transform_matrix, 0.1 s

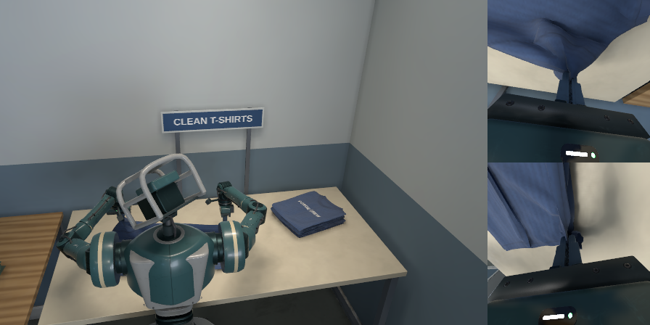R 559 -272 860, -21 1 -98, 98 -5 -21, 3. L 628 236 915, 39 -2 -92, 4 100 -1, 2. Base. Camera -985 -22 2045, 87 -19 -46, -19 -98 3
right matrix: 0.053 0.976 -0.213 0.559 0.999 -0.052 0.010 -0.272 -0.001 -0.213 -0.977 0.860; gripper: 0.003
left matrix: -0.922 0.043 0.385 0.628 0.037 0.999 -0.022 0.236 -0.386 -0.006 -0.923 0.915; gripper: 0.002
base: 0.000 0.000 0.000

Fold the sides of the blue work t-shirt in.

right matrix: 0.052 0.982 -0.182 0.555 0.999 -0.050 0.015 -0.267 0.006 -0.182 -0.983 0.849
left matrix: -0.922 0.041 0.385 0.628 0.036 0.999 -0.021 0.236 -0.386 -0.006 -0.922 0.915; gripper: 0.001
